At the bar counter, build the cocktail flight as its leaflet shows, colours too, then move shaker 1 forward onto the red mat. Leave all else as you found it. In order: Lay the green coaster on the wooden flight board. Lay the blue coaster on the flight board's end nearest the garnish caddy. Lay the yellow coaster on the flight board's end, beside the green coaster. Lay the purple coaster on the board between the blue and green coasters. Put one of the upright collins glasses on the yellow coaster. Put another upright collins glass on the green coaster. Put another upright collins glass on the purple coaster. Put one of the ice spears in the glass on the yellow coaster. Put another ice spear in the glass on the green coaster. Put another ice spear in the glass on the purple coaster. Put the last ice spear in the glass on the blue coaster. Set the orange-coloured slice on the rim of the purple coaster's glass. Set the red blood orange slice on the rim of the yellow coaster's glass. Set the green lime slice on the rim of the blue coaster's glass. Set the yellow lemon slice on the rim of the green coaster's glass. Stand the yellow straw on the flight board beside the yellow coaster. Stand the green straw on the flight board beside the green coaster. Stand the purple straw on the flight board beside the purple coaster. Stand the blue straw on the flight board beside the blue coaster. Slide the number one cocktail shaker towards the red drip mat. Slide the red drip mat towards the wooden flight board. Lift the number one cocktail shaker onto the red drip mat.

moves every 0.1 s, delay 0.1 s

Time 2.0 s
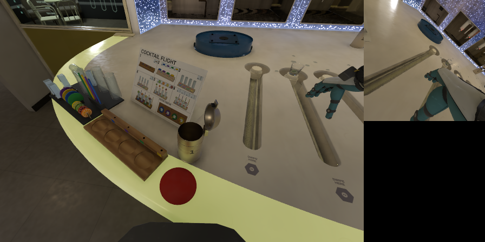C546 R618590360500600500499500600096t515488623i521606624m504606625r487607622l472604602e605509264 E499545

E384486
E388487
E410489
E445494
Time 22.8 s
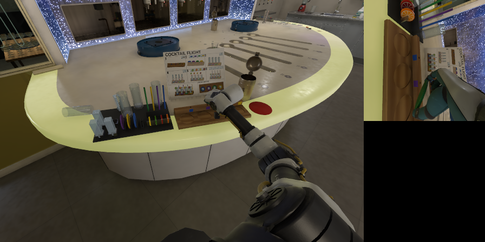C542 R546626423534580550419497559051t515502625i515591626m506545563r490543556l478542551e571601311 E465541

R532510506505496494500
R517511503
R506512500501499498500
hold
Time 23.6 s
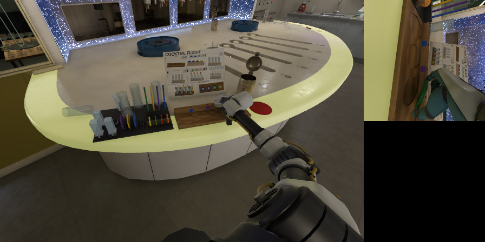C542 R557633426536574556416500554051t515502625i515591626m506545563r490543556l478542551e577598309 E465541

hold
hold
hold
hold
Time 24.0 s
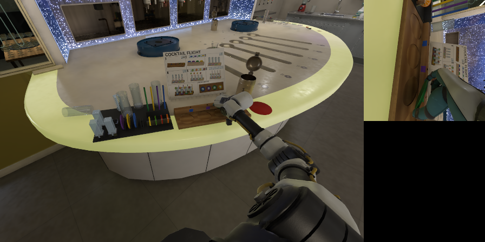C542 R557633426536574556416500554051t515502625i515591626m506545563r490543556l478542551e577598309 E465541

R499497499
hold
R499498499
hold
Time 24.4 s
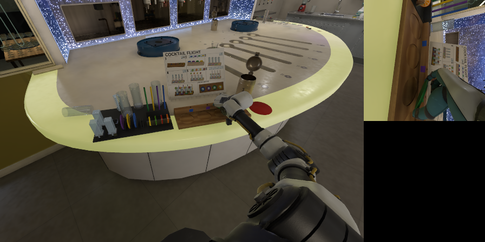C542 R557633426536574556416500554051t515502625i515591626m506545563r490543556l478542551e577598309 E465541

hold
hold
R498504499
R498509500500499500500
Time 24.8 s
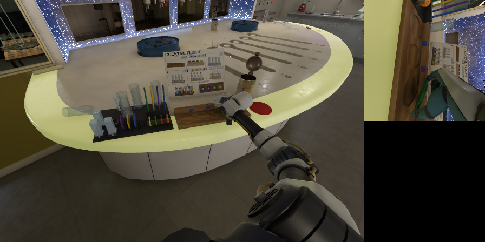C542 R557633426536574556416500554051t515502625i515591626m506545563r490543556l478542551e577599309 E465541

R498510501
R499506500
R499505499
R500504499
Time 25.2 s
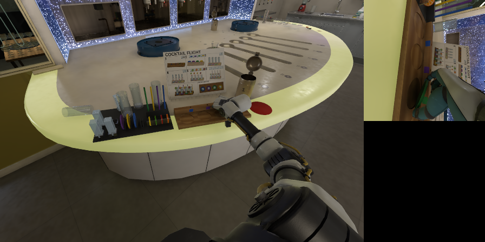C542 R557637427536574556416500554051t515502625i515591626m506545563r490543556l478542551e574601309 E465541

R500504499
R500504499
hold
R500501499
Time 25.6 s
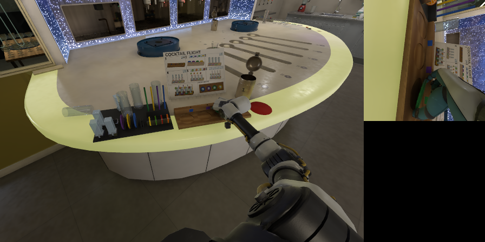C542 R557639427536574556416500554051t515502625i515591626m506545563r490543556l478542551e574602309 E465541

hold
hold
hold
Rt500506500i501494500
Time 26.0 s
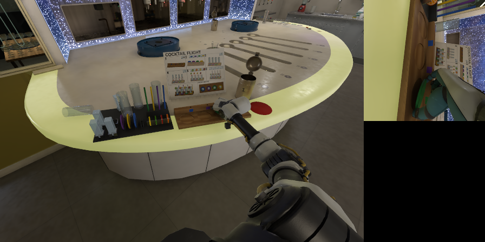C542 R557640427536574557416500554051t515502625i515591626m506545563r490543556l478542551e574602309 E465541

Rt499500500i500499500
Rt500498500i500502500
Rt500496500i499504500
Rt500494500i499507500m500499503r500499502l500499501
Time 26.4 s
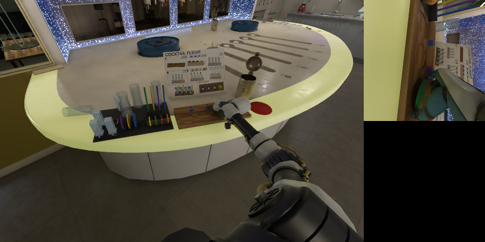C542 R557640427536574556416500554055t515499624i515593625m506545563r490543556l478542551e573602309 E465541

Rt500496500i500505500m500499507r500496503l501497503
Rm500498507r500499505l501498505
Rm500500506r500499504l500499503
R499492499i500501500m500500505r500501505l500500502
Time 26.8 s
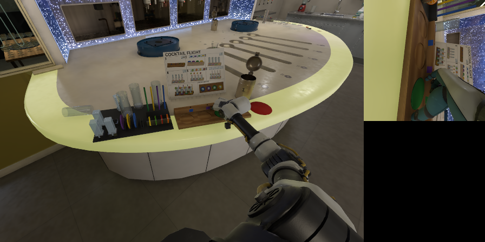C542 R557640427536574556416500554061t515495624i515599625m506543570r490541560l479539555e573602309 E465541

R499482499l500501503
R499473499r500500503
R499471498r500500502l501500502
R495475498499501501500
